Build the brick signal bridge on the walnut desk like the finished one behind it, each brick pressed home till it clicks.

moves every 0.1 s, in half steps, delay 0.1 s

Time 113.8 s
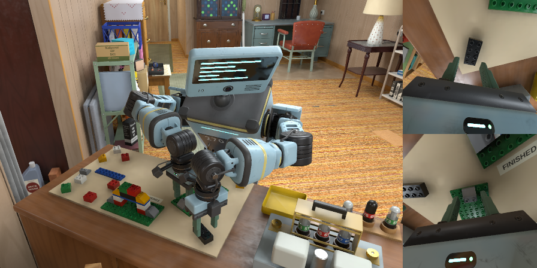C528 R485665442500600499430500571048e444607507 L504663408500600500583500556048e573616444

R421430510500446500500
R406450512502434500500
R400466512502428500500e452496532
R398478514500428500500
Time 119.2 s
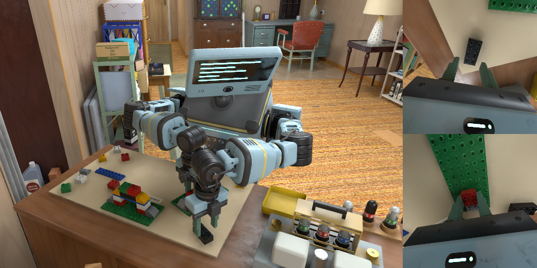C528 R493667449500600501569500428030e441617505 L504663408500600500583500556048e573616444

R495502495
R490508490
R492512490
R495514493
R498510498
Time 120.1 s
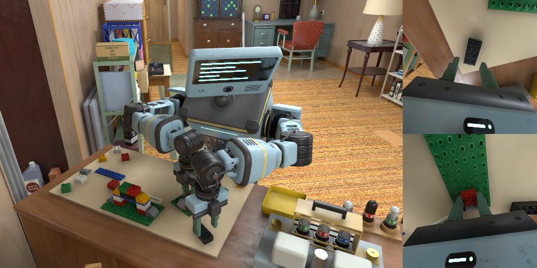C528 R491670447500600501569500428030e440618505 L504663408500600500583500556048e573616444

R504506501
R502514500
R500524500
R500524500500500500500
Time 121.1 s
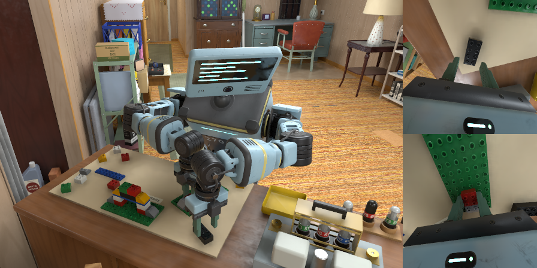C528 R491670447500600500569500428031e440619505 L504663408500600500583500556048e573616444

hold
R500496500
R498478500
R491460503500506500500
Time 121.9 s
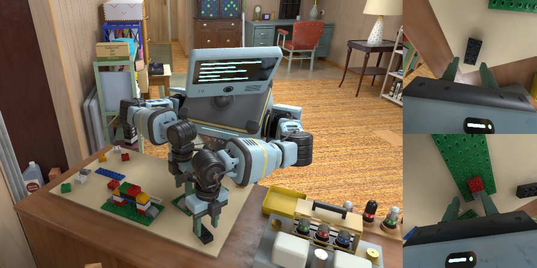C528 R483661450500600500553500415048e434614509 L504663408500600500583500556048e573616444

R405486530500570500500
R403490529500570500500
R403494529500570500500
R403494529500570500500
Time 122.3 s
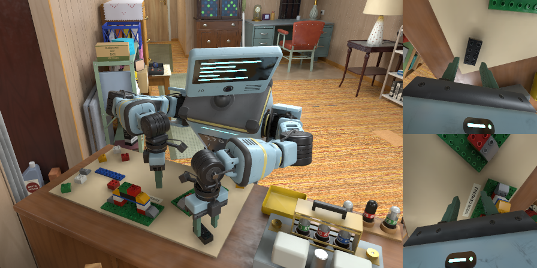C528 R462658456500600499503499400048e420611521 L504663408500600500583500556048e573616444

R404496527500570500500
R404496527502572500500e459498556
R403500529502572500500e464498552
R403500529500570500500e466500555
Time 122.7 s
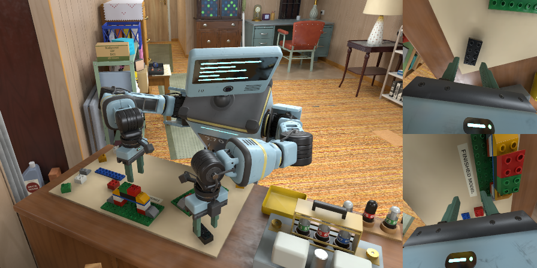C528 R441657463500600500451500413048e410611533 L504663408500600500583500556048e573616444

R403502529500570500500e471502548
R404504527500570500500e476502544
R404504527500570500500e478504543
R404506527500570500500
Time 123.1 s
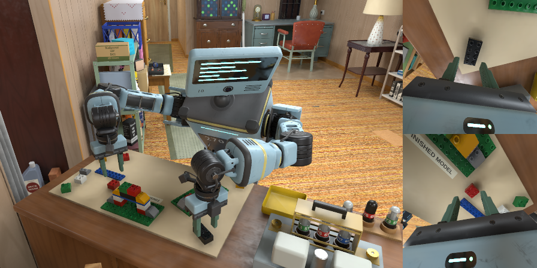C528 R419657469500600500413500451048e403611544 L504663408500600500583500556048e573616444

R403510529502570502500
R406514528502568502500
R412520525500564500500
R423524523500556500500
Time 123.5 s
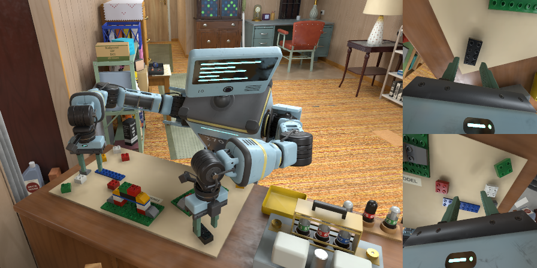C528 R398659476500600500400500502048e399614552 L504663408500600500583500556048e573616444

R447528515500538500500
R474528508500518502500
R491516503500506502500
hold
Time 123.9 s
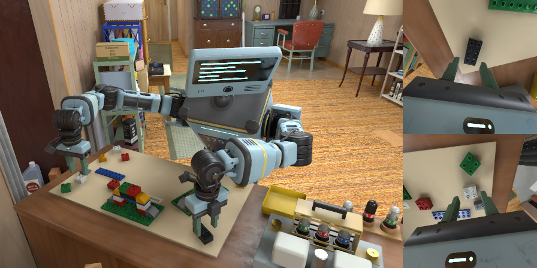C528 R386665479500600500405500532048e397617555 L504663408500600500583500556048e573616444

R500500500500500500500
hold
R500504500
R500516498
R500530498
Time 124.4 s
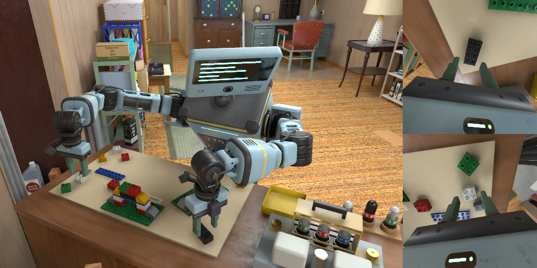C528 R386666479500600500405500532048e397617555 L504663408500600500583500556048e573616444

R500530500
R500520500498502500460
R502510500498502500460
R502502500500500500460
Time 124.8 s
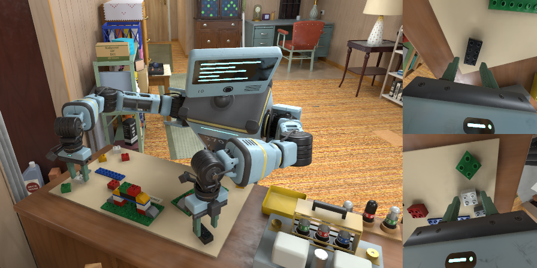C528 R386672479500600500406500533040e396620556 L504663408500600500583500556048e573616444

hold
R500498500
R509482497e504484499
R523464494500502500500
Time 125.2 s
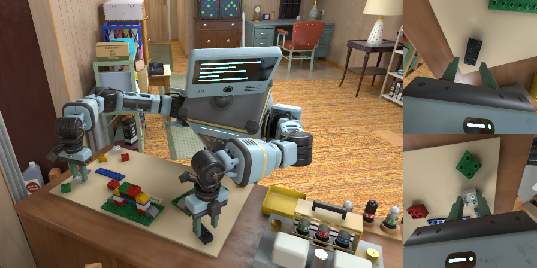C528 R386672479500600500406500533030e396620556 L504663408500600500583500556048e573616444

R560456482500508500500
R592462472500512500500
R612468467500514500500
R616476468502516500500e526472458
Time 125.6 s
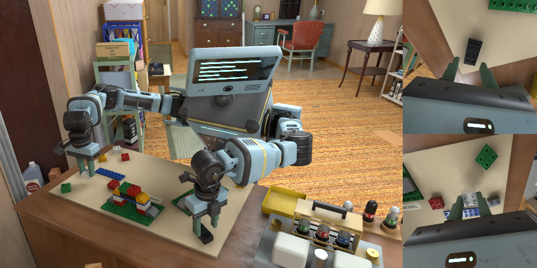C528 R398664475500600499407500538030e398615553 L504663408500600500583500556048e573616444

R616480466500516500500e531470451
R616484464500514498500e534476447
R618486466500514498500e537482444
R618490466500516500500e538498438
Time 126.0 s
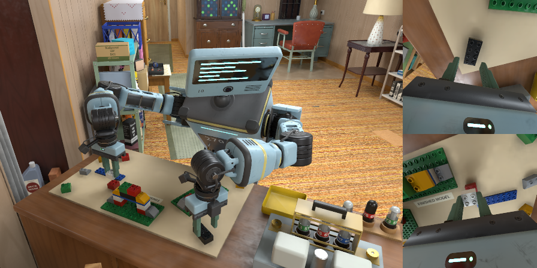C528 R424659468500600500412500548030e405609542 L504663408500600500583500556048e573616444

R616492464500516500500e544496439
R616494464500516498500
R618494465500514500500
R618498466500514500500
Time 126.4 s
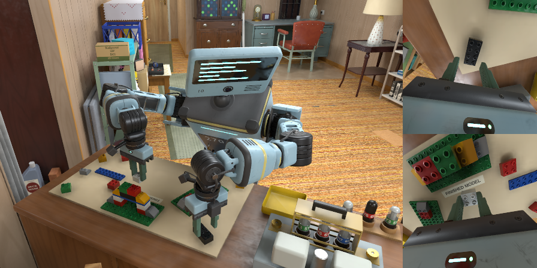C528 R446657461500600500418499557030e415607529 L504663408500600500583500556048e573616444

R618500466498516500500
R616504466498516500500
R610512467500514500500
R597520471500512498500
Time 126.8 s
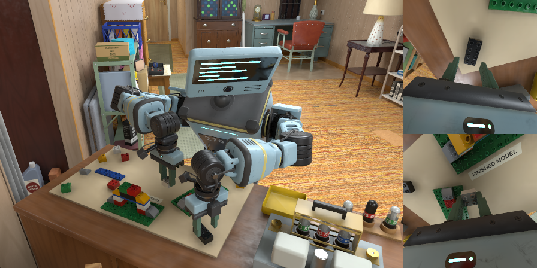C528 R475657452499600500426499567030e431605515 L504663408500600500583500556048e573616444

R567524480500508498500e552504471
R534526490500504500500
R513516496498502500500
hold
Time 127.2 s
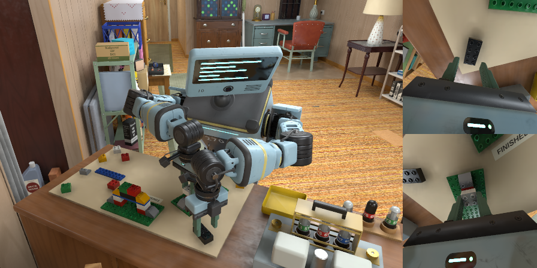C528 R490661448499600501430499572030e443606508 L504663408500600500583500556048e573616444

R498500500
hold
hold
hold
R500508500
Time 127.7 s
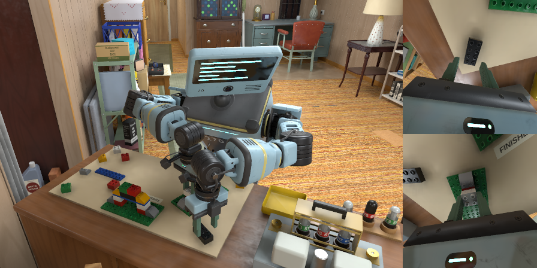C528 R491663448500600500431500572030e443606508 L504663408500600500583500556048e573616444

R500514500
R502512500
R504506501
R502504498
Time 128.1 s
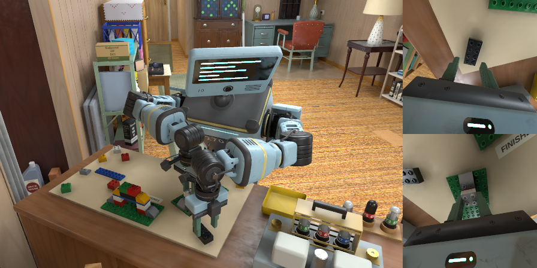C528 R491664448500600500431500572030e443607507 L504663408500600500583500556048e573616444

R501502496500500500500
R498504498
R496506499
R496516501
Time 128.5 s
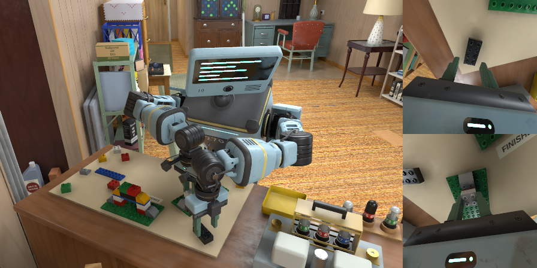C528 R491665447500600500431500572030e443607507 L504663408500600500583500556048e573616444

R498524502
R498524502
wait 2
R500510500
R500502500500500500517
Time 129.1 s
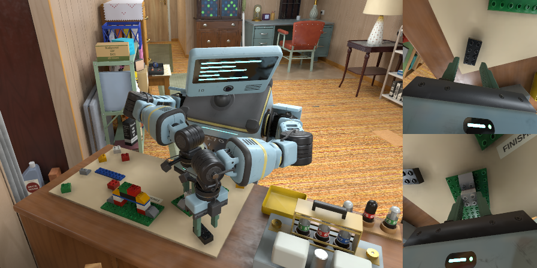C528 R491665447500600499431501572030e442608507 L504663409500600500583500556048e573616444

R500500500
hold
hold
R500496500
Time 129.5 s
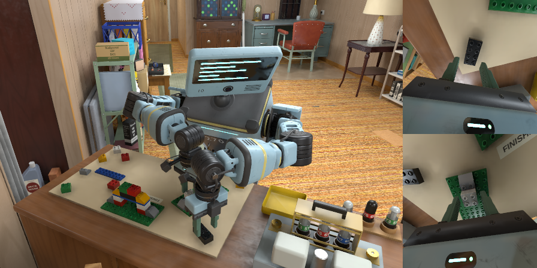C528 R491665447500600499431501572047e442608507 L504663408500600500583500556048e573616444

R500478500
R491460504500498500500
R458454519500494500500
R419462534500488500500
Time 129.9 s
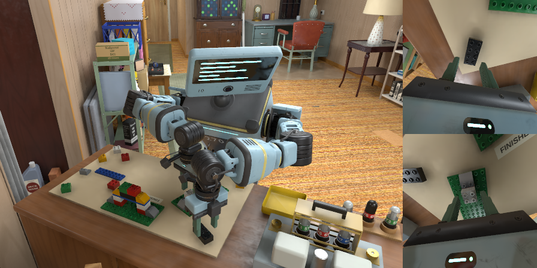C528 R491661448500600499431501572047e442606508 L504663408500600500583500556048e573616444

R396474544500484500500
R392484545500484500500
R392490547502484500500
R392496547502484502500e429504566
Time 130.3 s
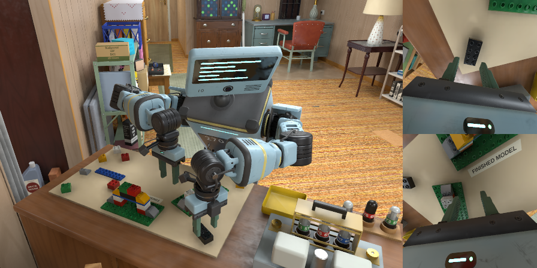C528 R474655455500600499424501565047e425604520 L504663408500600500583500556048e573616444

R392498547502484502500e434506571
R392500545500482500500e439514570
R390502545500482500500e444516571
R392504547502484500500
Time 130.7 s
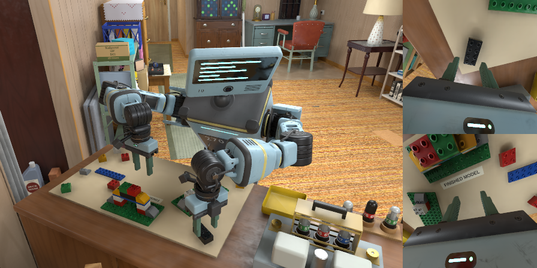C528 R447654467500600499416501554047e410606535 L504663408500600500583500556048e573616444

R392506547502484500500
R392506545500484502500
R392508545500484502500
R392512545502484500500
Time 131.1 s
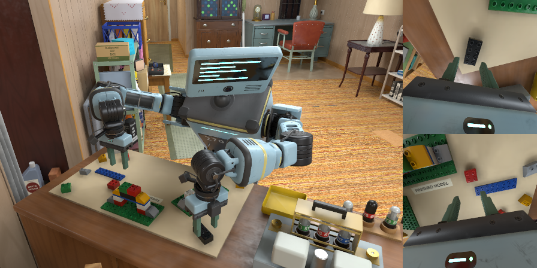C528 R423655477500600499410500543047e400611551 L504663408500600500583500556048e573616444

R392516545502484500500e479518561
R394518546500484500500
R403522543500484502500
R414530537502486502500
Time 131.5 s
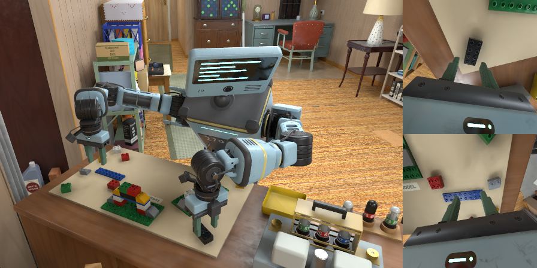C528 R399658488501600500405501531047e395616564 L504663408500600500583500556048e573616444

R443532522502492500500
R472528511500496500500
R491516504
hold
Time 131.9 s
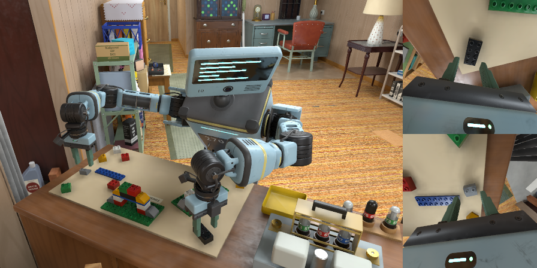C528 R386665494500600500403500524047e393621569 L504663408500600500583500556048e573616444

R500500498
hold
R500504500
R500516498
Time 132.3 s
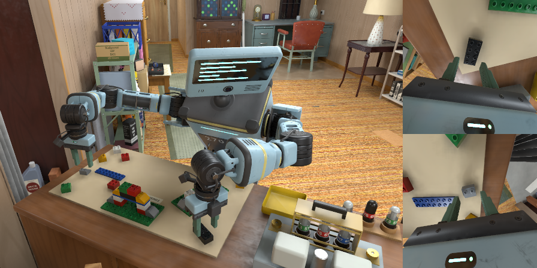C528 R386666494500600500403500524047e393621570 L504663408500600500583500556048e573616444

R500530498
R500532498500498500500
R500522498500498500460
R500510500500500500460
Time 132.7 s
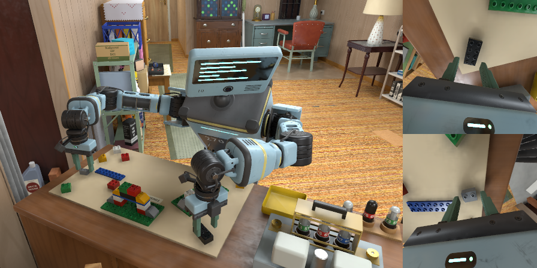C528 R386671493500600500403500523047e392623570 L504663408500600500583500556048e573616444

R500504500500500500460
R500502500500500500469
R502498500
R508484499500502500500
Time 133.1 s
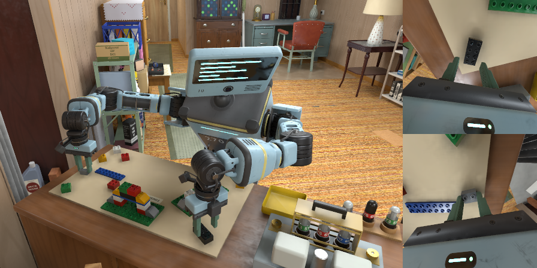C528 R386672493500600500403500523030e392624570 L504663408500600500583500556048e573616444

R523468496
R559464488500508500500e506476489
R591468482500512500500
R609474481500514500500
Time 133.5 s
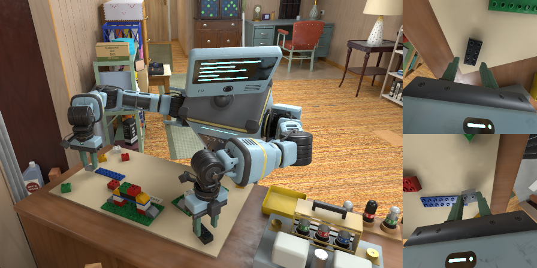C528 R392667492500600500404500526030e393621569 L504663409500600500583500556048e573616444

R613482482500514500500
R615486480500514500500e516472458
R616490478500514498500
R615490480500514498500
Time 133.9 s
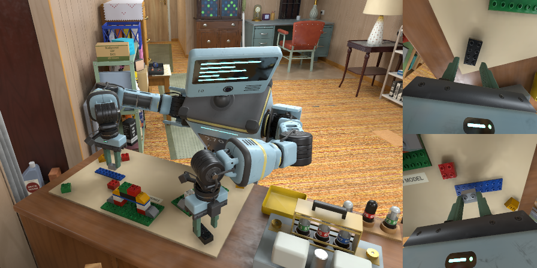C528 R420662487499600500407499538030e396616561 L504663408500600500583500556048e573616444

R615492480500516498500e521492439
R616494478500516500500e527496430
R616498478500514500500e535486429
R615498480500514498500e545476429
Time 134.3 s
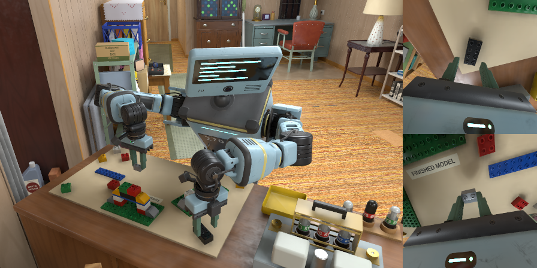C528 R442660483499600500412499547030e401613547 L504663409500600500583500556048e573616444

R615498480500516498500e551474430
R616500478498516500500
R614502478498514500500
R616502478500514498500
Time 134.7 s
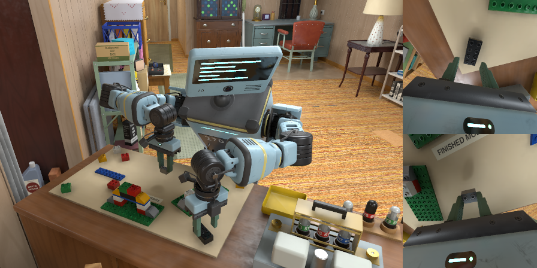C528 R468660478499600500418499557030e412607531 L504663408500600500583500556048e573616444

R615504480500514498500e574502428
R614508478500514500500e578510431
R613512480500514500500
R607516481498514500500
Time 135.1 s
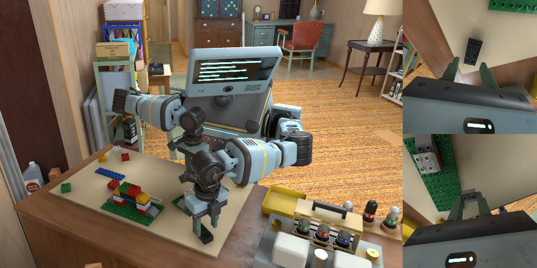C528 R496661473499600501425499566030e429607515 L504663408500600500583500556048e573616444

R595520483498512498500
R563526489500508498500
R532526494
R511516498500502500500
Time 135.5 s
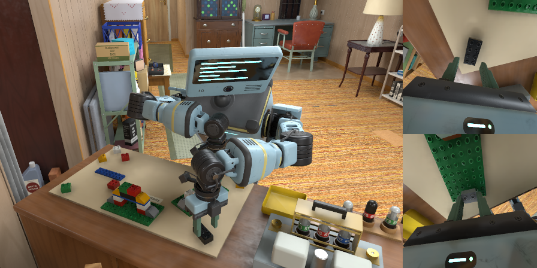C528 R513665470499600500430499571030e445608506 L504663408500600500583500556048e573616444

R502506500
hold
hold
R502506498
R502512498
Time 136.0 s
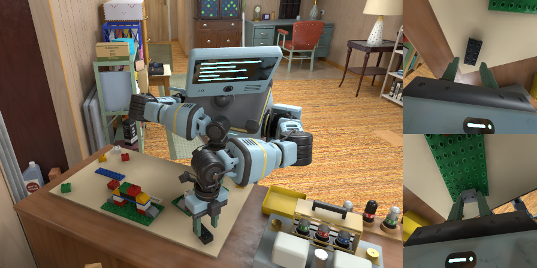C528 R515668469499600500431499572030e447609505 L504663408500600500583500556048e573616444

R500510498
R496504499
R498502502
R499502504
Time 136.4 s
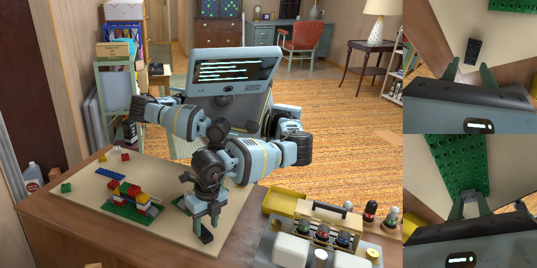C528 R515669469499600500431499572030e447610505 L504663408500600500583500556048e573616444

R504502503
R504504501
R504514501
R502524500
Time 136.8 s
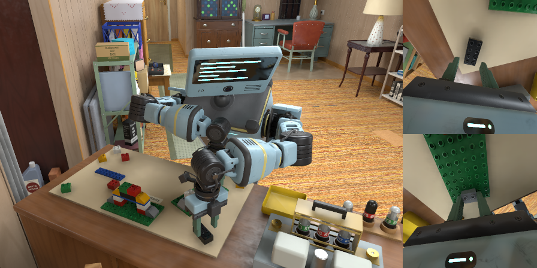C528 R515669469499600500431499572030e447609505 L504663408500600500583500556048e573616444

R502522500500500498500
R502520500
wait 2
R500510500
R500502500500500500517
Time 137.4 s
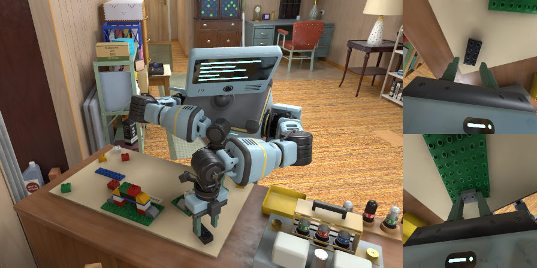C528 R515670469499600500431500572030e447610505 L504663409500600500583500556048e573616444

R500500500
hold
hold
R500496500
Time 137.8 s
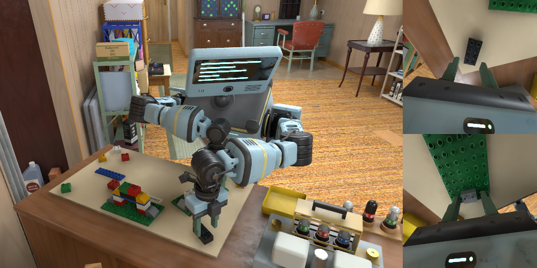C528 R515670469499600500431499572047e447610505 L504663408500600500583500556048e573616444

R498476500
R489456504500496500500
R455452522500484500500
R417460542500472500500
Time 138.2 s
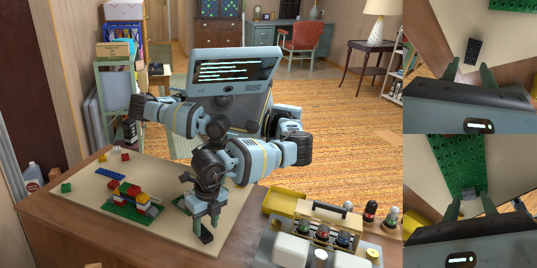C528 R514665470499600500430500571047e446608506 L504663408500600500583500556048e573616444

R395470552500466500500
R392480556500464500500e400500567
R390488557500464500500
R390492557502464502500
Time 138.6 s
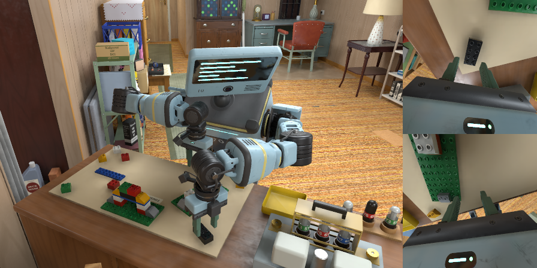C528 R496659479500600499417500556047e426606518 L504663408500600500583500556048e573616444

R390494557502462502500
R390496555502462500500
R388500557502462500500e429530601
R390502557502464502500e438528607
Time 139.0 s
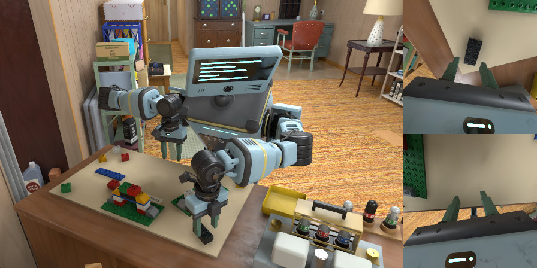C528 R470657493500600499404500527047e407612537 L504663408500600500583500556048e573616444

R390504555502464502500e446536610
R390506555502462502500e458538610
R390510555502462500500e468540612
R394512556502464500500e478538612
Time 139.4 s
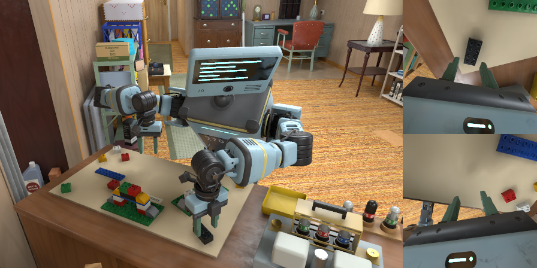C528 R445657505500600500400500499047e395619561 L504663408500600500583500556048e573616444

R399520553500466502500
R413526545500470502500
R440530530502480500500
R469530515502488500500
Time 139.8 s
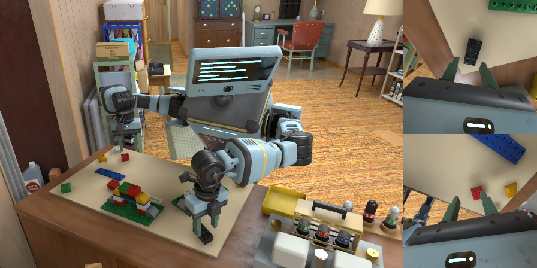C528 R424662517500600499403500474047e391628584 L504663408500600500583500556048e573616444

R489518504
R498506502
hold
hold
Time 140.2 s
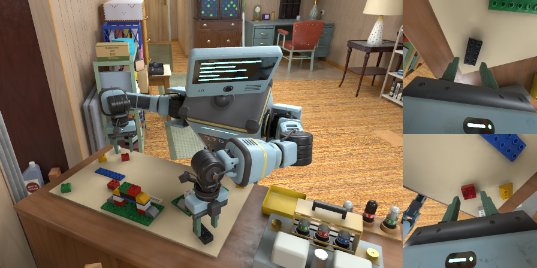C528 R419666519500600500405500469047e392630588 L504663408500600500583500556048e573616444

R503516496
R503530494
R503530494
R502520498498498500460
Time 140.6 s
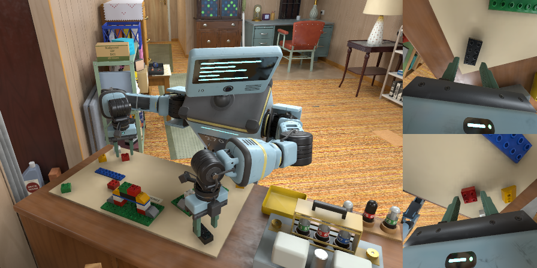C528 R420670518500600500405500469047e392631588 L504663408500600500583500556048e573616444

R502510500498498500460
R500502500500500500460
R500500500500500500468
R500498498
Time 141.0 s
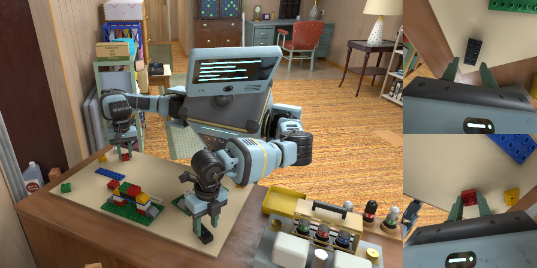C528 R420672518500600500405500468031e392632589 L504663409500600500583500556048e573616444

R507482495500504500500
R519464487500508500500
R548460468500518500500e499470441
R580464451500528500500e503462407 Le500496500
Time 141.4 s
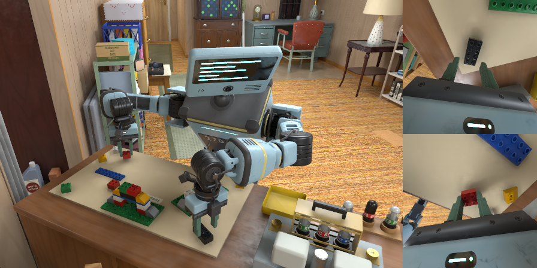C528 R423667516500600499404500473030e391631586 L504663409500600500583500556048e573616444

R596470440500534500500e510460388 Le500498498
R600478439500536500500e521462384
R601482437500538498500e531460386
R601486437500538498500
